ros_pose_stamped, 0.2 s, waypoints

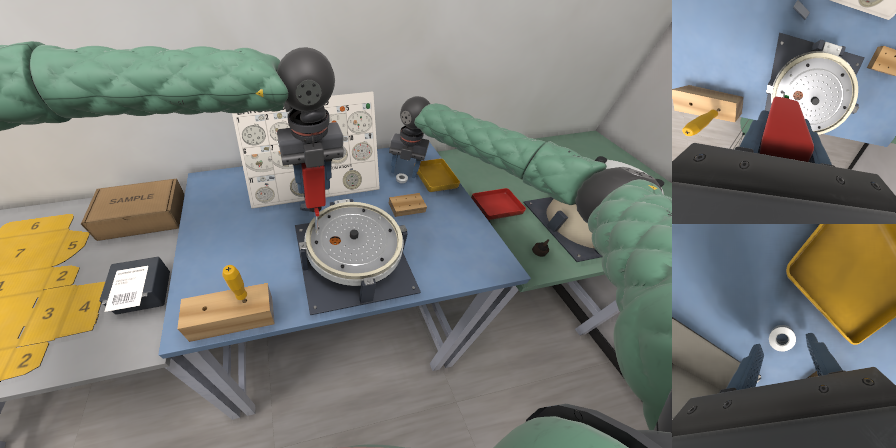R 908 -377 42, 0 0 -100, -52 -86 0, 60. L 618 -51 278, 1 0 -100, 5 -100 0, 42. Base. Head -10 48. Camera 141 -15 688, 66 -11 -74, -17 -99 0
right_pose: {position: {x: 0.9076, y: -0.3770, z: 0.0418}, orientation: {x: 0.963, y: -0.268, z: 0.000, w: 0.000}}
right_gripper: {position: 0.0600}
left_pose: {position: {x: 0.6180, y: -0.0511, z: 0.2783}, orientation: {x: 1.000, y: 0.027, z: 0.005, w: 0.002}}
left_gripper: {position: 0.0418}
base: {forward: 0.0000, left: 0.0000, turn_left: 0.000}
head: {pan: -0.169, tilt: 0.831}

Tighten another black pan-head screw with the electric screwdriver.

right_pose: {position: {x: 0.9102, y: -0.3776, z: 0.0383}, orientation: {x: 0.963, y: -0.268, z: -0.001, w: 0.000}}
left_pose: {position: {x: 0.6131, y: -0.0479, z: 0.2657}, orientation: {x: 1.000, y: 0.027, z: 0.001, w: 0.000}}
left_gripper: {position: 0.0318}
base: {forward: 0.0001, left: 0.0000, turn_left: 0.000}
